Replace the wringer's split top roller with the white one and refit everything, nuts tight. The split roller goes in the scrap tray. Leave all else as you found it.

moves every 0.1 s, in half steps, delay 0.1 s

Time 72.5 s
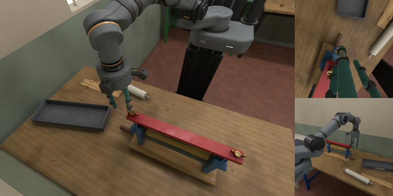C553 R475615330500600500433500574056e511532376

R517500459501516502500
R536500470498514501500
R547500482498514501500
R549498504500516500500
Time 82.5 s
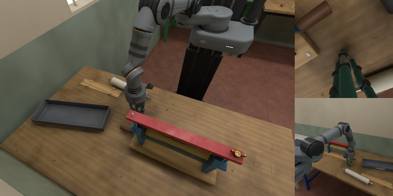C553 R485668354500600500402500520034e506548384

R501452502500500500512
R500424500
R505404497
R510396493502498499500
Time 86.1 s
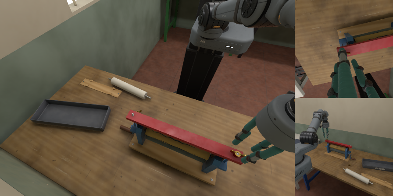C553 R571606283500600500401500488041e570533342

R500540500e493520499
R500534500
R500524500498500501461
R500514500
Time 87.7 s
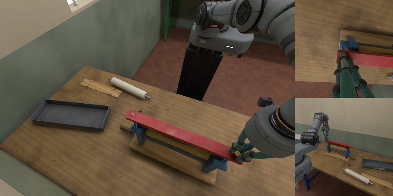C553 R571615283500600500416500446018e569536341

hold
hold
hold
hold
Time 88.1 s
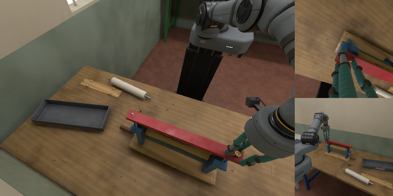C553 R571615283500600499431500428042e568535342

hold
hold
R501500502
R498500510
R497500520
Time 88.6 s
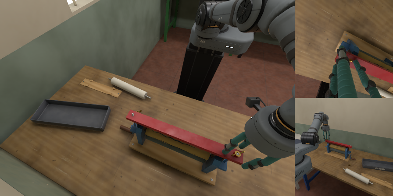C553 R571615283500600500431500428056e569535342

R512500528500506500500
R529498534502512499500e504486525
R526498541502514499500e499484532
R508500545500514500500e493472538
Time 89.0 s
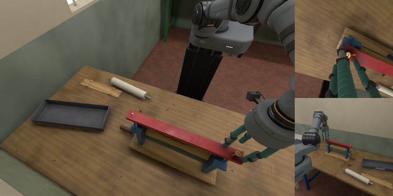C553 R574615288500600500428500431056e568532347

R486500541500514500500e484476533
R472500533502514499500
R462500513502516499500
R458500497502516499500
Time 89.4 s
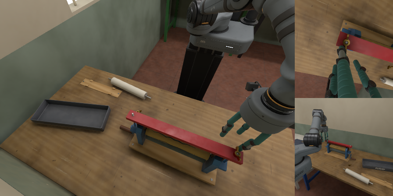C553 R572615297500600499421499439057e565527354

R463500477502514499500
R478500462500514500500
R501500454500514500500
R520500456500516500500
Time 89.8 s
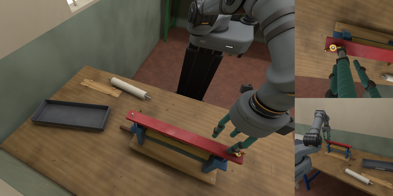C553 R565615293500600500414500448056e562529351

R537500467498514501500
R549500481498514501500
R554500503500514500500
R551500521500514500500
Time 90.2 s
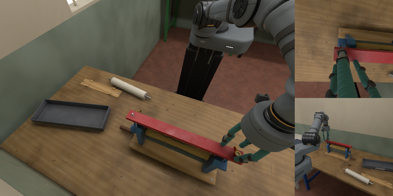C553 R571615286500600500409500459055e567534344

R536500538500514500500
R515498546500514500500
R494498544499514498500
R473498535501514497500
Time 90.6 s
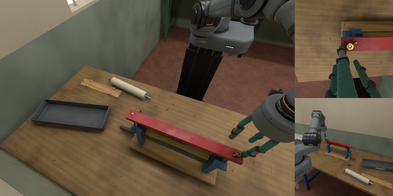C553 R579615293499600500405499469056e570529350

R462500518502514499500
R456500498502514499500
R461500477502514499500
R473500462501516502500
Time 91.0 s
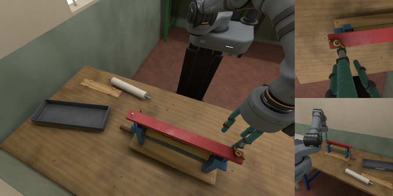C553 R572615297500600500402500479056e565527354

R494500454501516502500
R514500454500514500500
R532500463498514501500
R548500475498514501500
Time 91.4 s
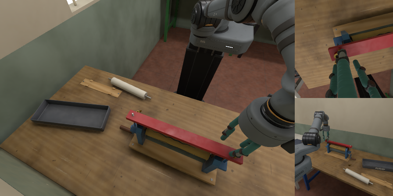C553 R570615288500600501400501491054e566533346

R556500495498512501500e530508498
R552500513497514499500
R535500532499514498500
R516498544500514500500
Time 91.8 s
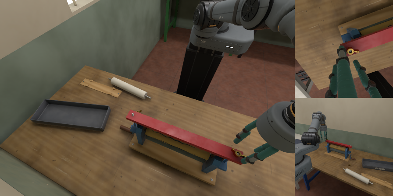C553 R580615286500600500400500502056e572534345

R497498542500514500500
R480498535502514499500
R463500519502514499500
R455500501500514500500
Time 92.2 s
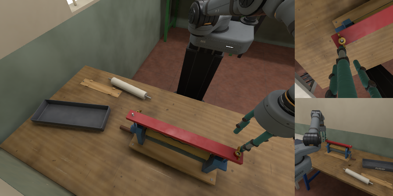C553 R580615294500600500401500513056e570529352

R458500481500516500500
R468500465500516500500
R489500454500514500500
R508500451500514500500
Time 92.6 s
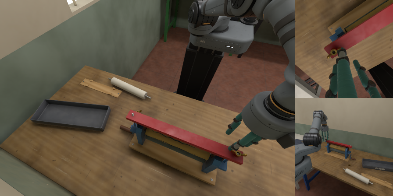C553 R572615292500600500403500524055e566531349

R530500457498514501500
R547500469498514501500
R554500487498514501500
R549500508498514501500
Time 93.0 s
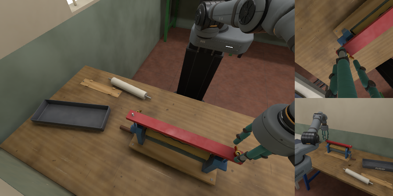C553 R577615283500600501407500536056e572536341

R537500528499512498500
R519498540499512498500
R499498541500514500500e485482535
R481498537500516500500
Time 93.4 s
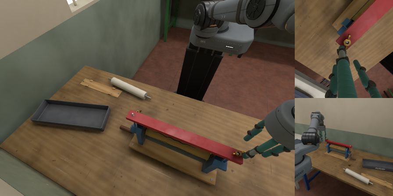C553 R584615288500600500411500545056e574533346

R464500521502516499500
R455500505502514499500
R458500484502514499500
R464500467500516500500
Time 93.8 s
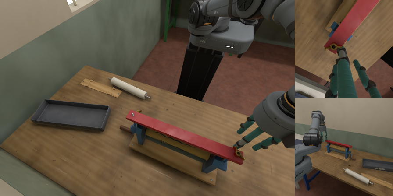C553 R578614292500600500416500554056e569531350

R482500453500516500500
R502500447500514500500
R527500452498512501500
R534502466496512502500
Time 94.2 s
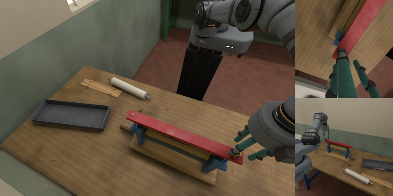C553 R574614284501600501424500564055e569537342

R497500495498508501500
R455500517
R455498517
R484498508
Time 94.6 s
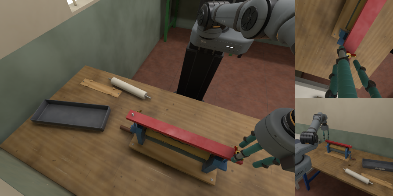C553 R573615282499600501428499569056e570538340

hold
R506502499501500502460
R500500500500500500460
R496500500500500500460
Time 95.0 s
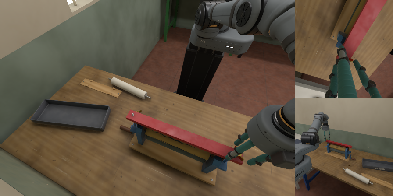C553 R572614283500600500427500569055e569537341

R498500501500500500460
R502500499500500500460
hold
hold
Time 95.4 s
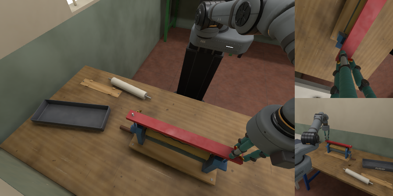C553 R571614283500600500428500569024e568537341

hold
hold
hold
R497500499500492500500
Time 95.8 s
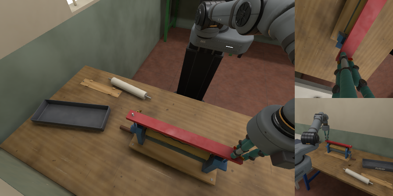C553 R571614283500600500428500569018e569537341

R497500499500456500500
R497498499500416500500
R497498499500398500500e498498501
R497498499500394500500
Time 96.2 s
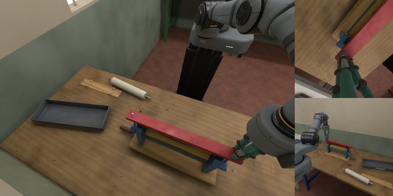C553 R571614283500600500409500542018e569536342

R497498499501394502500
R496498497501394502500
R499498498501394502500
R498498496500402500500
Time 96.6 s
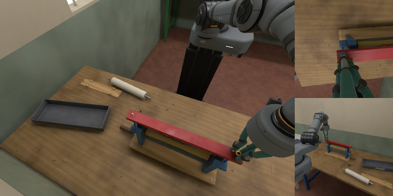C553 R571614283500600500407500463018e569536341

R498494496500440500500
R498492496498478501500
hold
hold
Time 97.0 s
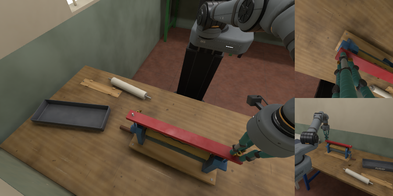C553 R571613283500600501434501425018e569535341

hold
hold
R502480499500502500500
R505466502500504500500e504490507
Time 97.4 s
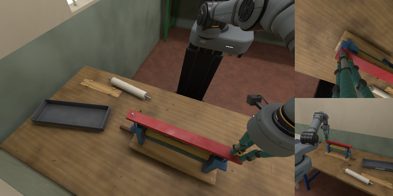C553 R571613283500600500434500425018e569534341

R525474521500514500500e507480517
R544494536500528500500e510474533
R554514544500534500500
R556532547502534499500
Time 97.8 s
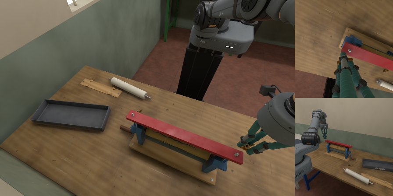C553 R578609288500600499423499436018e571530346

R558550546502536499500
R554562544499534498500
R547576538499530498500
R537588532501524497500
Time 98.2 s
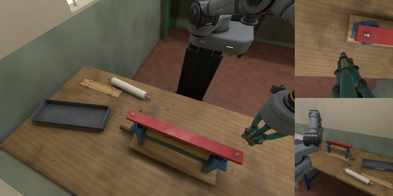C553 R590621298499600500409499458018e575529352

R527598522501518497500
R519602515499514498500
R515602510499508498500e509560491
R508602507499504498500e505570488
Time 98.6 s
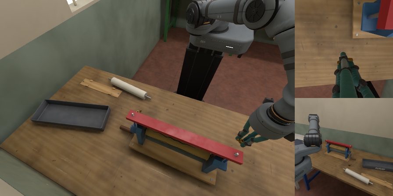C553 R595643303499600501405500470018e579538351

R503596501
R501586497
R498566496
R499542498
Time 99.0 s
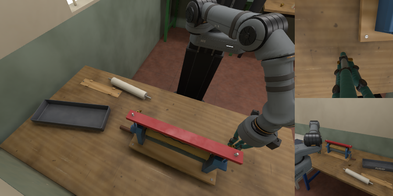C553 R596663304500600501404500471018e580552348

R500526500
R500520500
hold
hold
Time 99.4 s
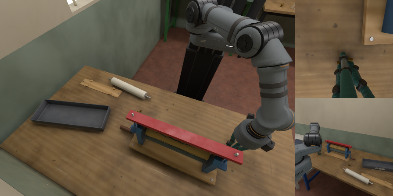C553 R596668304500600500404500471018e581558347

R499506498500500500517
hold
hold
hold
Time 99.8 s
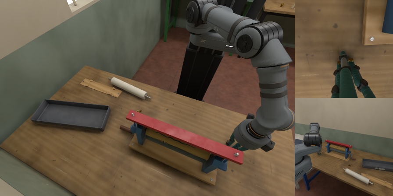C553 R596669303500600500404500471026e581558347

R496504502
hold
R496500502
R496486502
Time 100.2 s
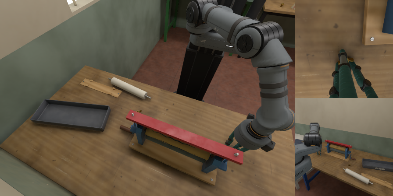C553 R596669303500600500404500471034e581558347

R498462501500500500540
R500432500500500500540
R500410500500500500540
R498400501501500502540
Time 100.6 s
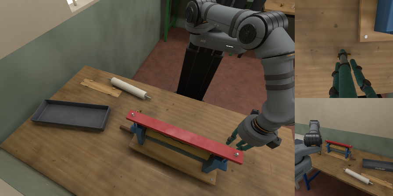C553 R596658303500600499404500471035e580551349

R496396502503500501540
R491394500503500501540e487442523
R479394499501502502540e482446525
R464400501503504501536e475442522
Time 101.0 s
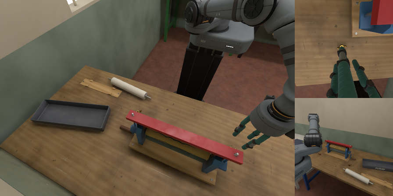C553 R594635303500600499404500471053e578536353

R448406500502504499500e467446515
R432420499503504501500e460456519
R420432502503506501500e455468517
R408444501503508501500
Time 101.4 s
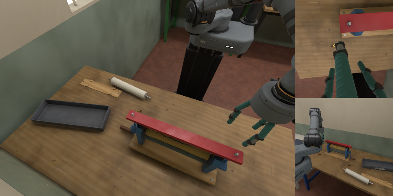C553 R582615304500600500403500474085e570525358

R401458500501508502500
R396470500501508502500
R394478501501508502500
R392482500500508500500
